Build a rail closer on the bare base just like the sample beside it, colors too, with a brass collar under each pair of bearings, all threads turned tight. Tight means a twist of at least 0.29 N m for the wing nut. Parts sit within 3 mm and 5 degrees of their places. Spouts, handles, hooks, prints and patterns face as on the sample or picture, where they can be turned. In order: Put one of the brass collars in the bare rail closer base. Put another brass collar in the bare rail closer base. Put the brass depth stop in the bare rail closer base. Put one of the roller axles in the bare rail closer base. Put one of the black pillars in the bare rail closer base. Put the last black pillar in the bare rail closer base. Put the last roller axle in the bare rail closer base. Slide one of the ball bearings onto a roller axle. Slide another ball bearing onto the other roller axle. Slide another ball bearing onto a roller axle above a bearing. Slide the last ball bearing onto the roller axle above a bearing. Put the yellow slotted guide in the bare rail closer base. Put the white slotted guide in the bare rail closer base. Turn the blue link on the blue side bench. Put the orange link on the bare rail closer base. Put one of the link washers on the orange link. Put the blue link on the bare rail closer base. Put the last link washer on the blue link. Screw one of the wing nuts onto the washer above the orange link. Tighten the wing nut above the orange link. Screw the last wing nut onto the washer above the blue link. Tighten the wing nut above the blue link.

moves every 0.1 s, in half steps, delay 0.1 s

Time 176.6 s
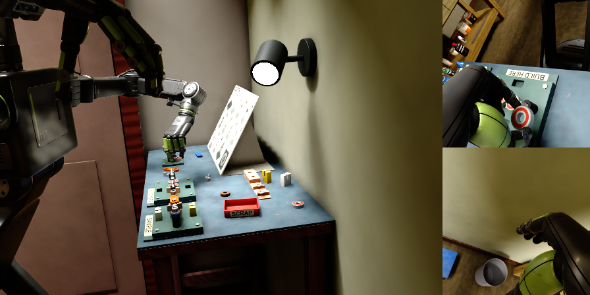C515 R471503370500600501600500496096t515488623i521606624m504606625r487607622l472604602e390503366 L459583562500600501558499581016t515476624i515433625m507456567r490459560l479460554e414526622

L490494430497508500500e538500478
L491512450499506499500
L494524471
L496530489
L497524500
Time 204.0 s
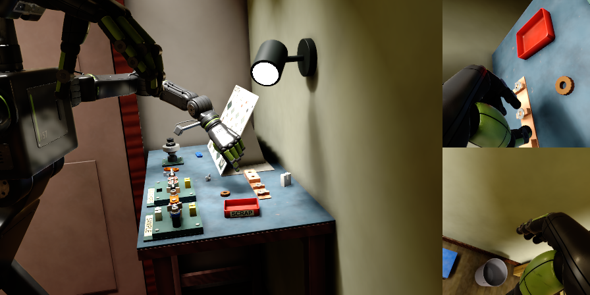C515 R471503370500600501600500496096t515488623i521606624m504606625r487607622l472604602e390503366 L509588545535593512460503592014t515474624i515433625m506456574r490460566l479461559e431524611

L601498504498482509500
L601498504496482507500e559510424
L592500504498484506500
L584502505500486506500
L561508503500488506500
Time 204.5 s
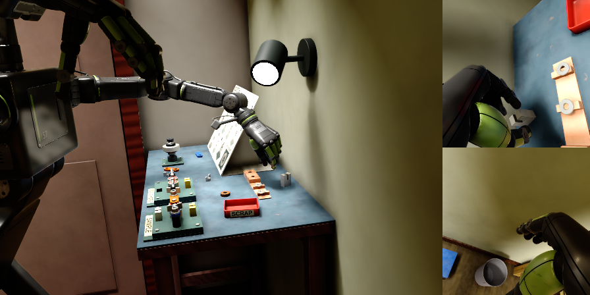C515 R471503370500600501600500496096t515488623i521606624m504606625r487607622l472604602e390503366 L537588545525596514445502584014t515474624i515433625m506456574r490460566l479461559e446527592

L540510503500492503500
L522508506
hold
hold
hold
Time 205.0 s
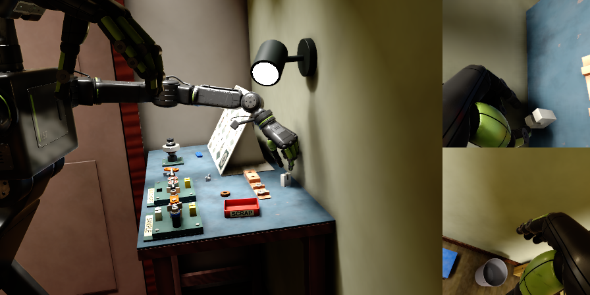C515 R471503370500600501600500496096t515488623i521606624m504606625r487607622l472604602e390504366 L547590545520597515440500580014t515474624i515433625m506456574r490460566l479461559e453531578

hold
hold
hold
L496498502
hold
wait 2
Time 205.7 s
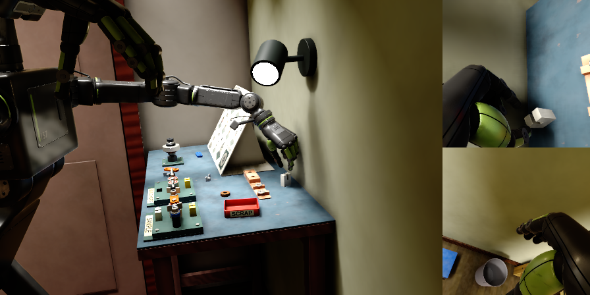C515 R471503370500600501600500496096t515488623i521606624m504606625r487607622l472604602e390503366 L547590546521597516440500580014t515474624i515433625m506456574r490460566l479461559e453531579

L496504502
L496510502
L497520500
L497526500
L497526500
L497518500
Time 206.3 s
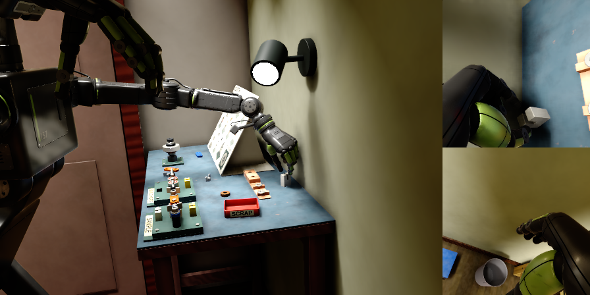C515 R471503370500600501600500496096t515488623i521606624m504606625r487607622l472604602e390503366 L547595546521597516440500580014t515474624i515433625m506456574r490460566l479461559e453533577

L496510502
hold
hold
Lt500495500i500504500
hold
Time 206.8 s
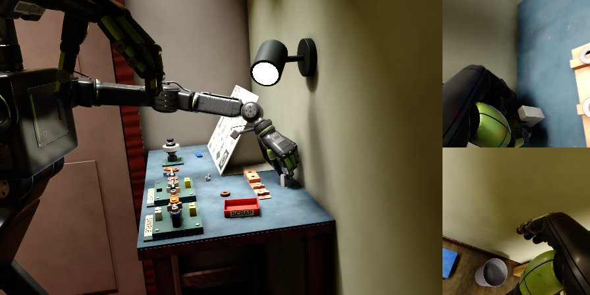C515 R471503370500600501600500496096t515488623i521606624m504606625r487607622l472604602e390503366 L547598546521597516440500580014t515474624i515433625m506456574r490460566l479461559e453535577

Lt500495500i500505500
Lt500496500i500505500
Lt500496500i500505500
Lt500496500i501505500
Lt500498499i500503499
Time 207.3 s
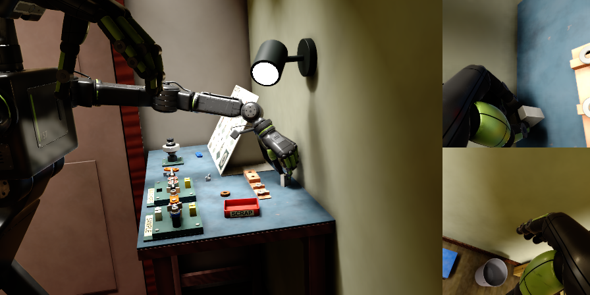C515 R471503370500600501600500496096t515488623i521606624m504606625r487607622l472604602e390503366 L547598546521597516440500580005t515467625i515439626m506456574r490460566l479461559e453535577

Lt501494498i501507498m500500499r500500499l500500499
Lt501489496i502510496m500500497r500500497l500500497
Li502510496
Lt501488496i502511496m500500497r500500497
Lt501489497m500500497r500500497l501499498
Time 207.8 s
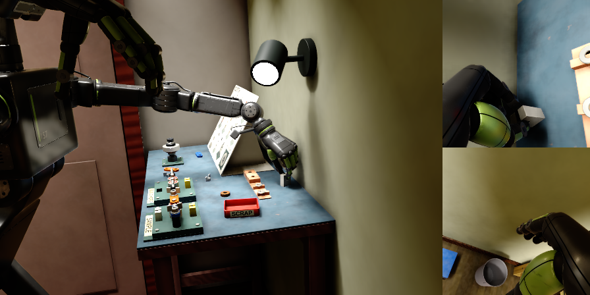C515 R471503370500600501600500496096t515488623i521606624m504606625r487607622l472604602e390503366 L547598546521597516440500580003t515466624i516440625m507456571r490460563l479460557e453535577

Lm500500497l501499498
Lm500500497r500500497l501499498
Lm500500497l500500498
L496496502m500500497r500499497l500500498
L493488502499502499500
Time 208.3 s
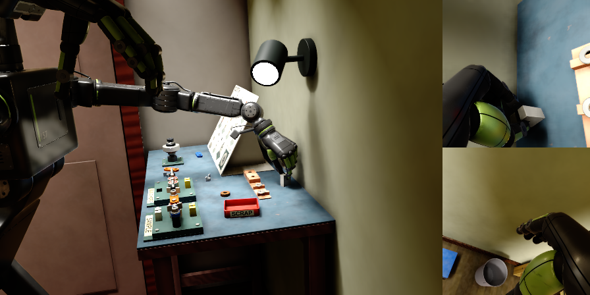C515 R471503370500600501600500496096t515488623i521606624m504606625r487607622l472604602e390503366 L547598546521597516440500580003t515466624i516440625m507456567r490460559l479459553e453535577

L487480502499506499500m500500497r500499498l500499498
L469472502500516500500
L446468500500528500500e482480554
L422470500500542500500m500499499r499499499e470484567
L404474500500552500500e462492570
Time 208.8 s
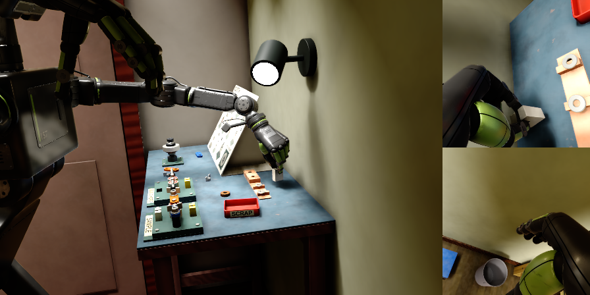C515 R471503370500600501600500496096t515488623i521606624m504606625r487607622l472604602e390503366 L538592545524596512454500589003t515466624i516440625m507456563r490459557l478459551e449532585

L397476499497558500500e460500563
L395476498499562501500
L395478498499562501500
L395478498499562501500
L395478498499562501500e473494530
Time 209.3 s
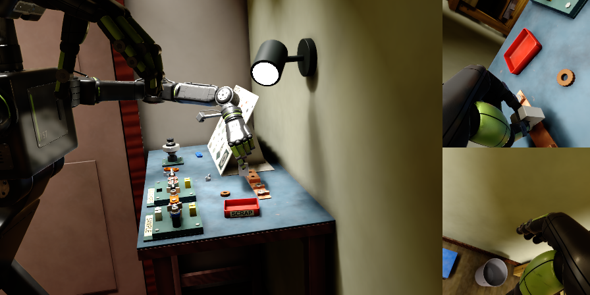C515 R471503370500600501600500496096t515488623i521606624m504606625r487607622l472604602e390503366 L511586544527596498507500600003t515466624i516440625m507455563r490458556l478458551e438531603

L395478498499562501500e473492527
L395478498499562501500e477494523
L395478498500560503500e481494518
L398478498501560501500e484492515
L398478498500562500500e487494512
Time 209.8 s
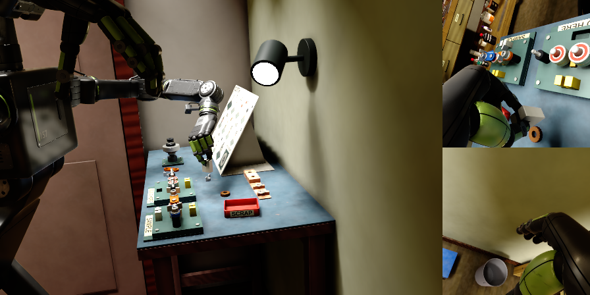C515 R471503370500600501600500496096t515488623i521606624m504606625r487607622l472604602e390503365 L483580542522596484560500580003t515466624i516440625m507455563r490458556l478458551e430529611

L398478498499562501500e488494511
L398478498500562503500e489496509
L401482497500560503500e497494503
L409490497499554501500
L428508497500542500500
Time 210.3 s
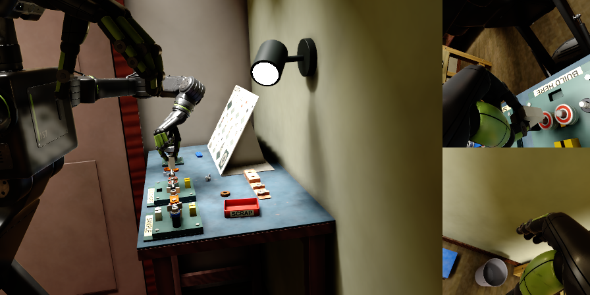C515 R471503370500600501600500496096t515488623i521606624m504606625r487607622l472604602e390503366 L456576541510596475593499536003t515466624i516440625m507455563r490458556l478458551e427527614

L449530497501530501500
L472552499500518503500
L489562501
L496556502
L499540501
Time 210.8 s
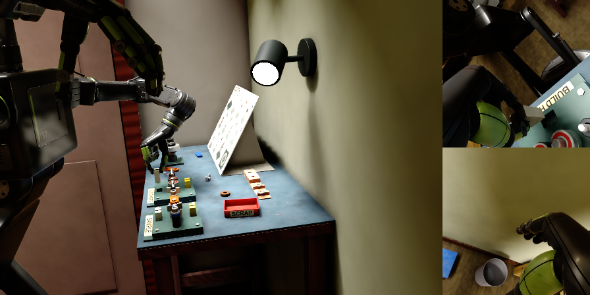C515 R471503370500600501600500496096t515488623i521606624m504606625r487607622l472604602e390504366 L446587540505596474598500517003t515466624i516440625m507455563r490458556l478458551e427531614

L499520501
Lt502489497r500499499
hold
hold
L499500501500498500500
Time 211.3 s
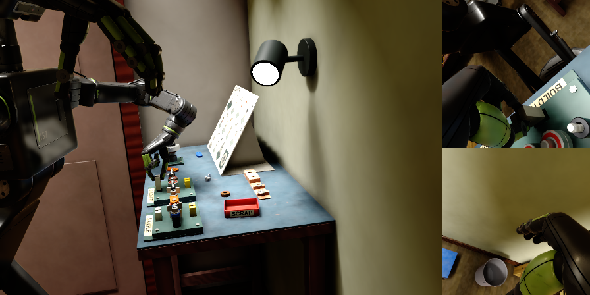C515 R471503370500600501600500496096t515488623i521606624m504606625r487607622l472604602e390504366 L446591540505596474598500517003t516466624i516440625m507455563r490457556l478458551e426534613

L499502501500492500500
L500506503500492500500
L499508501
L499510501
L499510501
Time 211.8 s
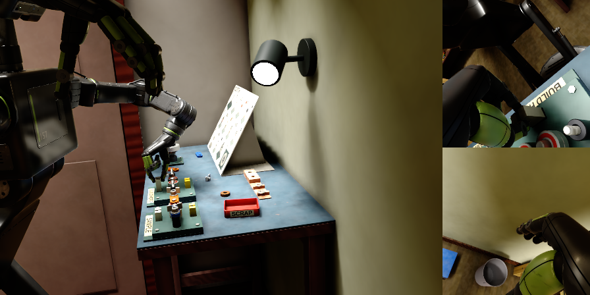C515 R471503370500600501600500496096t515488623i521606624m504606625r487607622l472604602e390504366 L446593540506596474598500521003t516466624i516440625m507455563r490457556l478458551e426534614

L499510501
L499510501
L499510501e500498500
L499508501e500498500
L499506501e500500500
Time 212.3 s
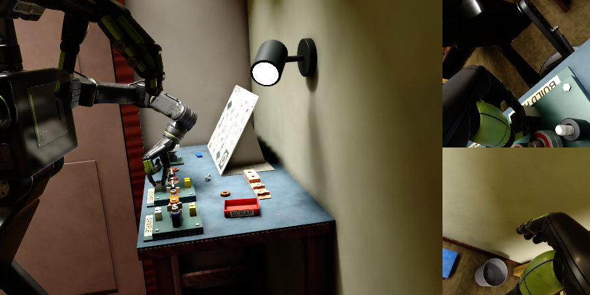C515 R471503370500600501600500496096t515488623i521606624m504606625r487607622l472604602e390503366 L446596540506596474598500521003t516466624i516440625m507455563r490457556l478458551e426535613

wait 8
Lt501494499i500505499
Lt501500500i500501500
Lt500502500i500498500
Lt500504500i500497500
hold
Li500498500
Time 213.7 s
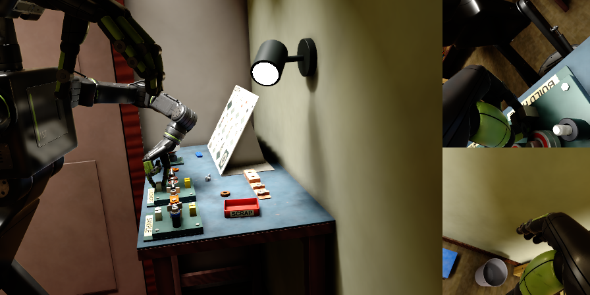C515 R471503370500600501600500496096t515488623i521606624m504606625r487607622l472604602e390503366 L446597541506596474598500521007t516468624i516438625m507455563r490457556l478458551e426535613

Lt500502500m500500502r500501502l500501502
Lm500502506r500502506l501503503
L497494500i499499500m500502507r500500505l500502505
L497488500m500500505r500501503
L499476501503498500500i499499500m499499504r500500502l500500502
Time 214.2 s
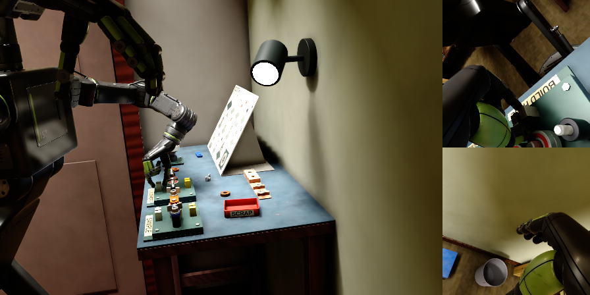C515 R471503370500600501600500496096t515488623i521606624m504606625r487607622l472604602e390503366 L446596540506596474598500521010t515471624i516436625m507457569r490459561l478461555e426535613

L499464501507498501500m499499503r500500502l501500502
L496454502514500502500r500500502
L490446505523500504500m500500502r500500502l501500502
L484444509527500505500r500500502l500500502
L478450513524500506500m500500502r500500502
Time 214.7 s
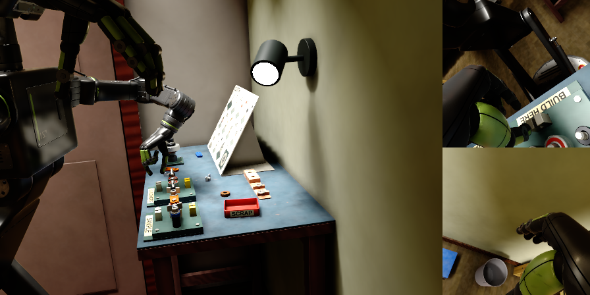C515 R471503370500600501600500496096t515488623i521606624m504606625r487607622l472604602e390503366 L445585541504599488597499522011t515471624i515435625m506456573r490459564l479461558e429531612

L478464515517500505500m500500501
L481476515511500502500r500501501
L484488512
L492494506501500501500
L497498503
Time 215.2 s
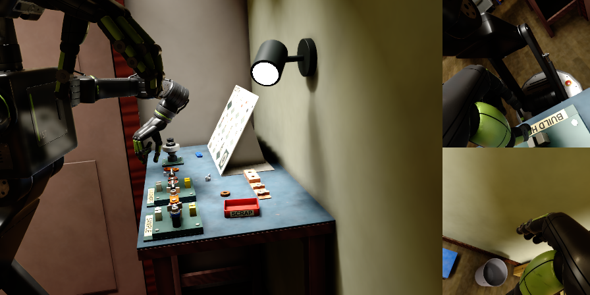C515 R471503370500600501600500496096t515488623i521606624m504606625r487607622l472604602e390503366 L440578545501600500598499522011t515471624i515435625m506456574r490460566l478461559e430527612

hold
hold
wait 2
L501498501 B498500500
L507498504 B495499500
L513498506 B492498500
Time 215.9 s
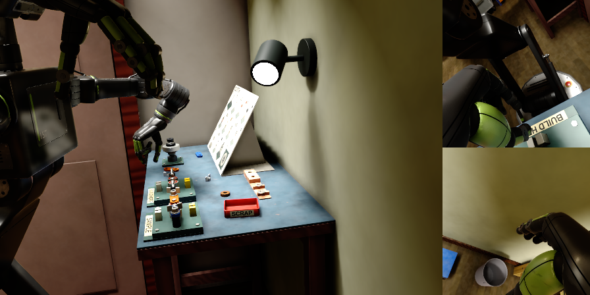C515 R471503370500600501600500496096t515488623i521606624m504606625r487607622l472604602e390503366 L441578545500600500598500522011t515471624i515435625m506456574r490460566l478461559e430527611

L516498506 B490497499
L522498506e509494492 B488497499
L523498507e509492492 B487496499
L525500508 B487496500
L525500508 B487497500
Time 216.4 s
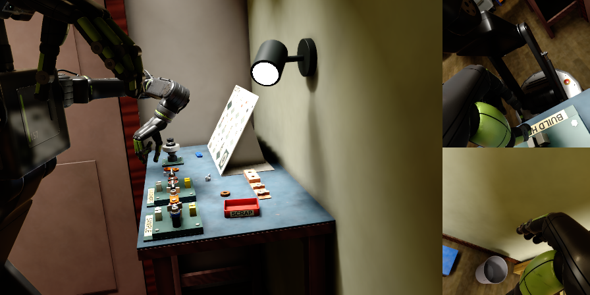C515 R465503368500600501600500496096t515488623i521606624m504606625r487607622l472604602e383503364 L440578545500600500598500522011t515471624i515435625m506456574r490460566l478461559e426526609

L522498506 B489497500
L516498506 B491497499
L512498505 B494498499
B497500500
hold
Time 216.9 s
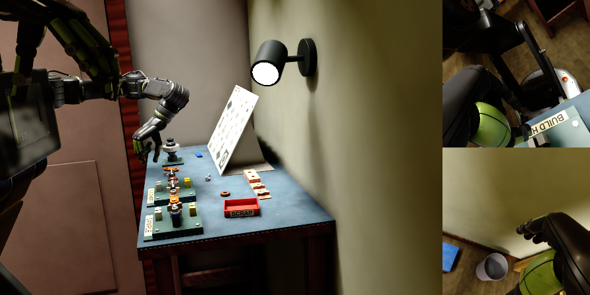C515 R459503367500600501600500495096t515488623i521606624m504606625r487607622l472604602e378503363 L440578545500600500598500522011t515471624i515435625m506456574r490460566l478461559e422526606

hold
L499500504
hold
hold
hold
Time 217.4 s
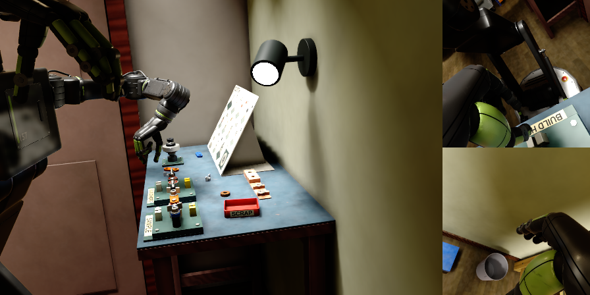C515 R459503367500600501600500495096t515488623i521606624m504606625r487607622l472604602e378503363 L441578545501600500598500522011t515471624i515435625m506456574r490460566l478461559e422526606

hold
hold
L500492506500498500500
L504486511500492500500t500503500i500498500
L514482526500478500500
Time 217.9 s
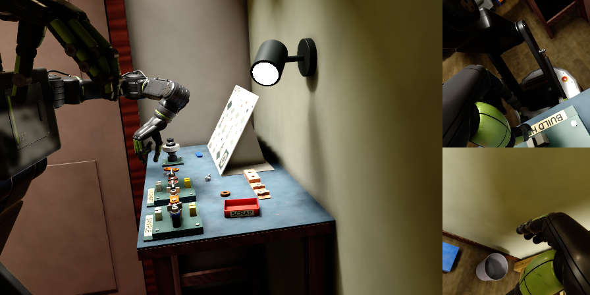C515 R459503367500600501600500495096t515488623i521606624m504606625r487607622l472604602e378503363 L441578545500600500598500522011t515471624i515435625m506456574r490460566l478461559e422526606

L527486542500464500500i500498500
L542494561500446500500
L551504578499430499500
L558510586500424500500
L558512589500422500500
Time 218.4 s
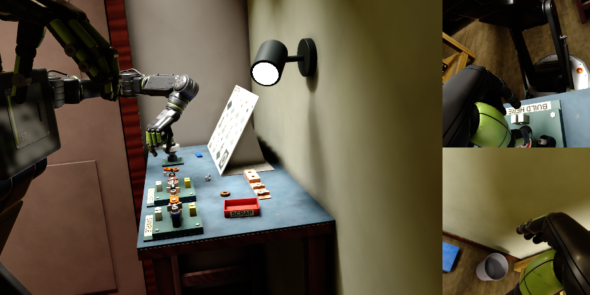C515 R459503367500600501600500495096t515488623i521606624m504606625r487607622l472604602e378503363 L450576558500600500580500560015t515474624i515433625m506456574r490460566l478461559e412525614

L556512584500422500500e460494524
L550512582501420499500e459494522
L544510577501420499500e460494521
L536512574501422499500
L531512570501422499500
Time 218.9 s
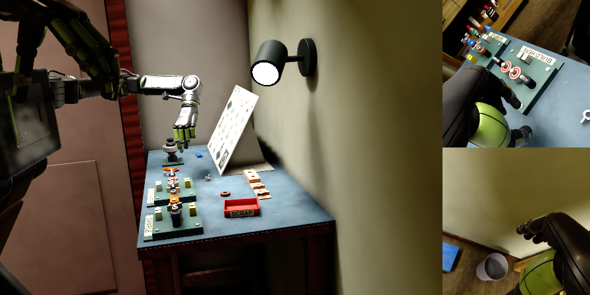C515 R459503367500600501600500495096t515488623i521606624m504606625r487607622l472604602e378503363 L465579581500600500518500598015t515474624i515433625m506456574r490460566l478461559e401524620

L528512568501420499500
L527510566500420497500
L528510568500420497500
L527512566500420500500
L525512562500422500500
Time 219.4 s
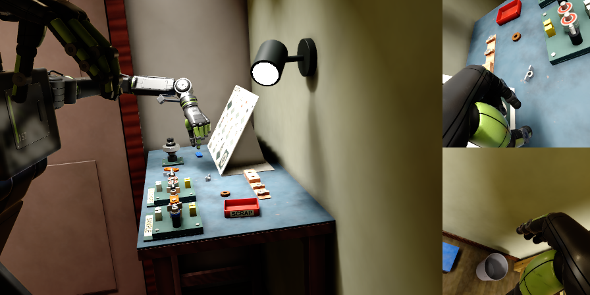C515 R459503368500600501600500495096t515488623i521606624m504606625r487607622l472604602e378503363 L474583601500600500445501584015t515474624i515433625m506456574r490460566l478461559e389524625

L519512560501422499500
L513512557503420500500
L506512553503420500500
L503512551501420499500
L500512551500420500500
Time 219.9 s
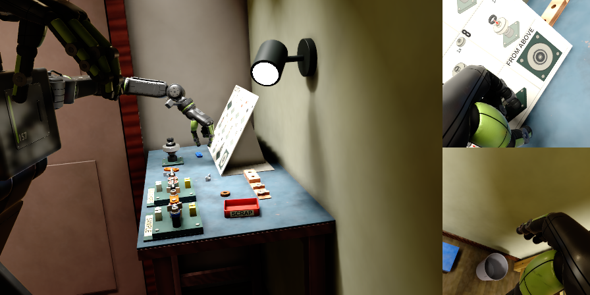C515 R459503368500600501600500495096t515488623i521606624m504606625r487607622l472604602e378503363 L479586617500600500403500524015t515474624i515433625m506456574r490460566l478461559e382522627

L499512550500420500500
L500512548500420500500
L502510549501418499500
L497510548503418500500e530502497
L490512545501418501500
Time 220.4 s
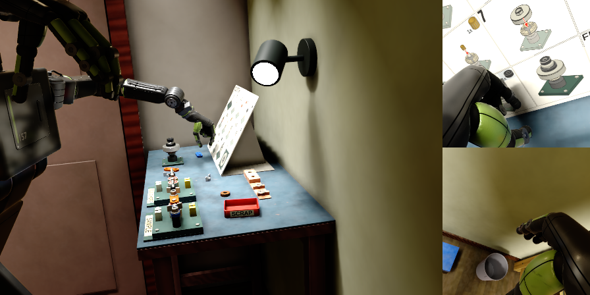C515 R459503368500600501600500495096t515488623i521606624m504606625r487607622l472604602e378503363 L479590631501600499413500451015t515474624i515432625m506456574r490460566l478461559e383523626

L483510541500418500500
L474512536500420500500
L469510534501420501500
L469512534501420501500
L473512530500426500500
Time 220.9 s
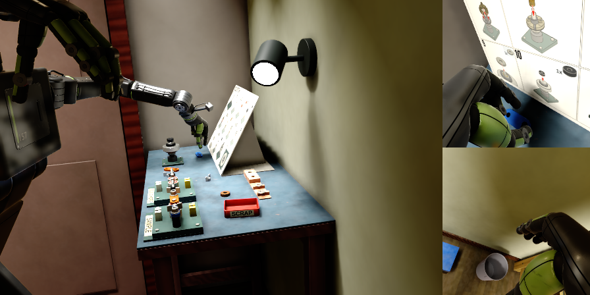C515 R459503368500600501600500495096t515488623i521606624m504606625r487607622l472604602e378503363 L475594643501600500470500405015t515474624i515432625m506456574r490460566l478461559e392525624

L475514526500436500500
L480516520500452500500
L487514512500468500500
L492506506501484501500
hold
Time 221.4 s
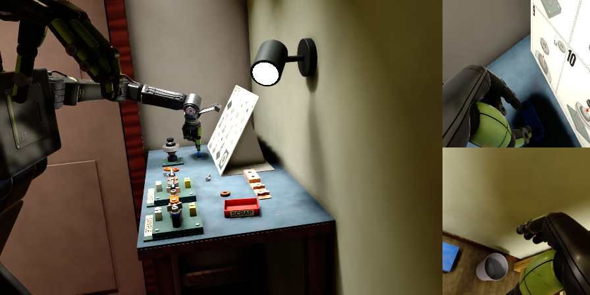C515 R459503368500600501600500495096t515488623i521606624m504606625r487607622l472604602e378503363 L469598649501600500523499403015t515474624i515432625m506456574r490460566l478461559e400529621

L499498499500500500500
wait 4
L499498499
hold
hold
hold
L501504499e508496497
L503510500500502500500
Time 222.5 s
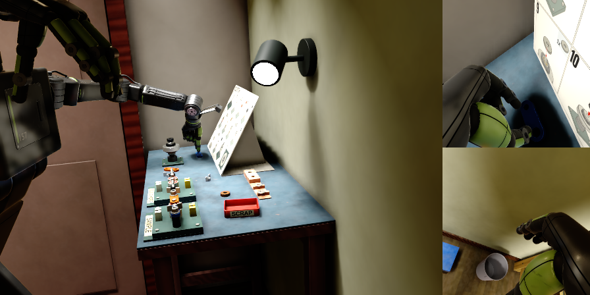C515 R459503368500600501600500495096t515488623i521606624m504606625r487607622l472604602e378503363 L469599649501600500525500403015t515474624i515432625m506456574r490460566l478461559e400529620

L504514501
L501518501
L500510500
hold
hold
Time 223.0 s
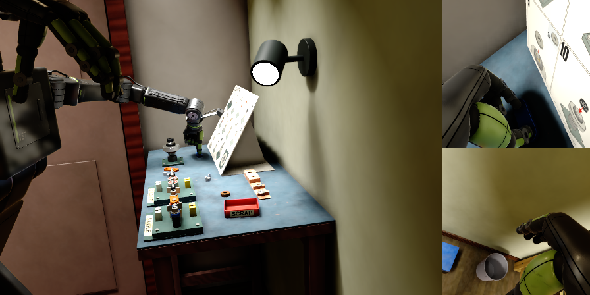C515 R459503368500600501600500495096t515488623i521606624m504606625r487607622l472604602e378503363 L470602649501600500524500403015t515474624i515432625m506456574r490460566l478461559e402530619

hold
L497500500
L497500500500502500500
L497500500500506500500
L497502500500512500500
L497502500500522500500
L494500500500528500500
